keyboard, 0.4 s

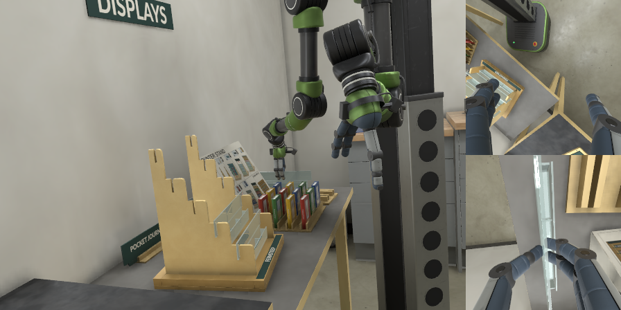R 179 433 1915, -2 100 -4, -38 -5 -92, 0, tips 0 -7 145, 12 8 146, -12 8 147. L 226 178 811, -5 97 25, 20 26 -95, 126, tips 0 75 145, 12 -74 147, -12 -74 147. Base. Camera 504, -2 16 99, 99 11 0

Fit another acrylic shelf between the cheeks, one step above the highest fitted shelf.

R> d12 r87 s18 k3 q3 j7 index 0 0 -1
